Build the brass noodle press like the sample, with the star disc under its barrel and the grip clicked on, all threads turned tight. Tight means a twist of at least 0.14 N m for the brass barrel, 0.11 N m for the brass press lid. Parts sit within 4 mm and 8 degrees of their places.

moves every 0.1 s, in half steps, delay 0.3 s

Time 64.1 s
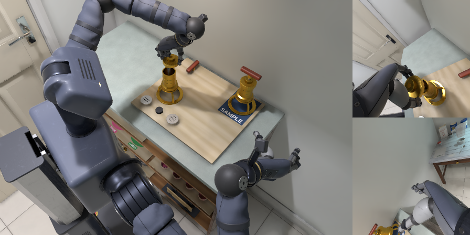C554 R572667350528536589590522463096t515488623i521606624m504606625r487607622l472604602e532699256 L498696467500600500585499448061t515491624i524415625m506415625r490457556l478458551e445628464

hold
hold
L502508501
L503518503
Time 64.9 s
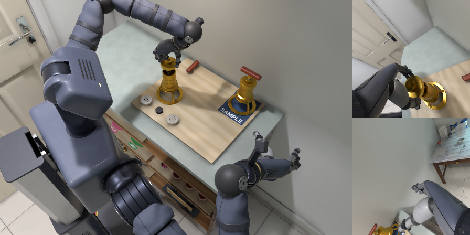C554 R572668349528536589590522463096t515488623i521606624m504606625r487607622l472604602e532699256 L497702468500600501587500450061t515491624i524415626m506415625r490457556l478458551e445630466

L500530500
L500530500
L500524500
L498516499
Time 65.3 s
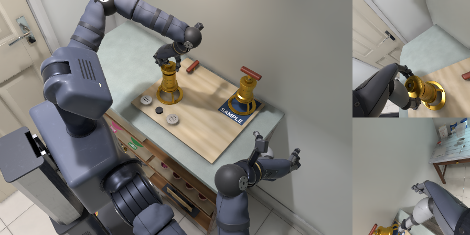C554 R572668349528536589590522463096t515488623i521606624m504606625r487607622l472604602e532699256 L497708468500600501587500450061t515491624i524415626m506415625r490457556l478458551e446633467

L498508499
L500502500498500499500
hold
hold
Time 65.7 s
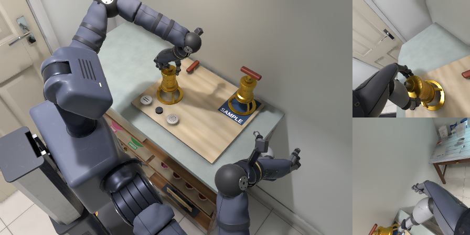C554 R572668349528536589590522463096t515488623i521606624m504606625r487607622l472604602e532699256 L497713468500600501587500450061t515491624i524415626m506415625r490457556l478458551e447635468

L500502500500518500500t501478498i499508500m499514498e497492497
L500502500500542500500t501479498m499513498
L498502499500570500500t501480498i499507500m500512498
L500502500500592500500t500480498e456486512
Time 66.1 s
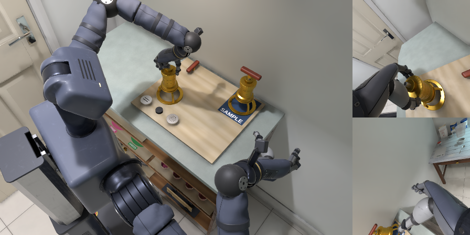C554 R572668349528536589590522463096t515488623i521606624m504606625r487607622l472604602e532699256 L497713468500600500586500449061t515491624i524415626m506415625r490457556l478458551e447635469

L500502500500602500500
L498502499500604500500t500478498i500508500m500513498e426516536
L497502501500604500500e411542552
L499502502500604500500
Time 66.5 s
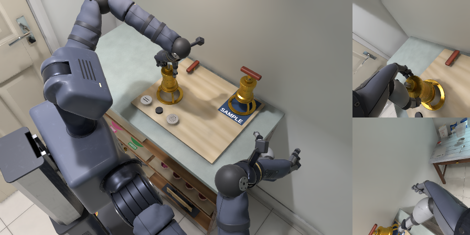C554 R572668349528536589590522463096t515488623i521606624m504606625r487607622l472604602e532699256 L497713468500600500546500411061t516492624i523415626m506415625r490457556l478458551e441633470

L499502502500604500500t499477497i499508499
L499502502498604499500t500475497i499508499m500513498
L499502502498602499500e391574528
L499502502501602498500t499476497
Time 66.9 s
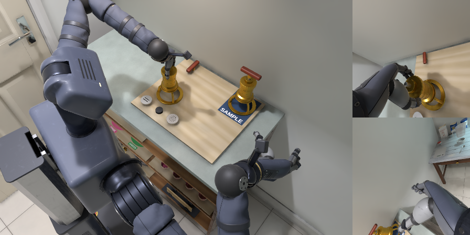C554 R572667349528536589590522463096t515488623i521606624m504606625r487607622l472604602e532699256 L497713468499600500471500404061t516492625i524416626m506415625r490457556l478458551e424638478

L498500504501594498500
L498500504498586499500
L500500504498582499500t499478498i499508500
L500500504498580499500
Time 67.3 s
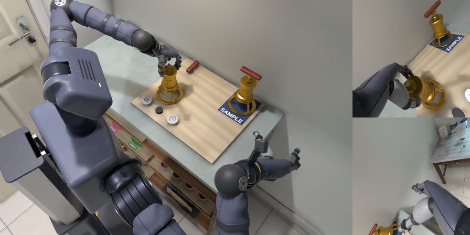C554 R572667349528536589590522463096t515488623i521606624m504606625r487607622l472604602e532699256 L497713468500600501413500450061t516492624i524416625m506415625r490457556l478458551e402651484

L500500504498576499500t498479498i499507500m501512498e500530506
L500500504498578499500t498478498i499508500e515544511
L500500504498584499500e527550513
L500500504497590501500t498476497m500513498
